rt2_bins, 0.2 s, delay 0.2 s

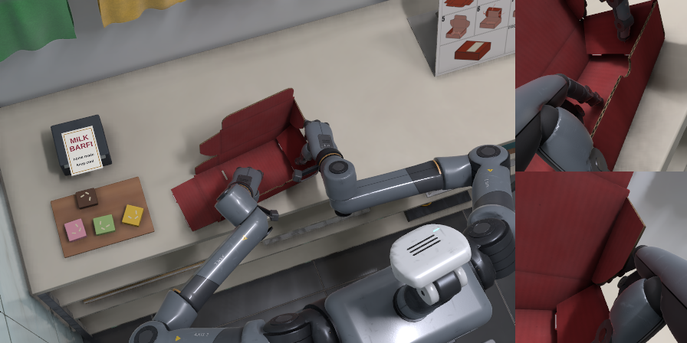R 540 -64 66, 38 14 -91, 86 -41 30, 58, tips 18 -7 122, 28 92 127, 6 44 75, -13 40 67. L 468 99 17, -9 -2 -100, -81 58 6, 66, tips 18 8 122, 29 -105 124, 6 -44 75, -13 -40 67. Base. Camera -21 435 1779, 29 -20 -94, -42 -90 6

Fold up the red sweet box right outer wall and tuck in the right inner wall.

0 126 128 128 103 121 120 97 128 128 128 128 129 128 128 128 128 128 128 128 128 128 128 128 128 128 121 128 128 128 128 128 128 128 128 128 128 128 128 128 128 128
